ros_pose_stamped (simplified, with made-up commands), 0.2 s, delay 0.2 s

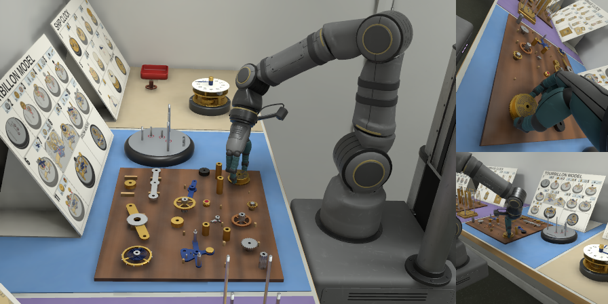R 309 -68 876, -8 4 -100, 50 86 0, 26, tips 13 11 105, 13 62 105, 5 37 60. Base. Camera 426 936 1477, -8 -88 -47, -100 6 6
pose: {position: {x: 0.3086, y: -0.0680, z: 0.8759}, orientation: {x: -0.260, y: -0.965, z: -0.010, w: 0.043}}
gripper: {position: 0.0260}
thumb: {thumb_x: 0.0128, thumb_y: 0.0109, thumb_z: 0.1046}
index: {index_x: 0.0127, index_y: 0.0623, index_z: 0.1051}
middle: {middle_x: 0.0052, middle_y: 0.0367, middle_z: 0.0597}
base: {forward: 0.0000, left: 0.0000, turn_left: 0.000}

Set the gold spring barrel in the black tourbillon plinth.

pose: {position: {x: 0.3095, y: -0.0687, z: 0.9108}, orientation: {x: -0.269, y: -0.962, z: -0.010, w: 0.043}}
gripper: {position: 0.0107}
thumb: {thumb_x: 0.0129, thumb_y: 0.0230, thumb_z: 0.1026}
index: {index_x: 0.0137, index_y: 0.0512, index_z: 0.1035}
middle: {middle_x: 0.0052, middle_y: 0.0367, middle_z: 0.0561}
base: {forward: 0.0001, left: 0.0000, turn_left: 0.000}
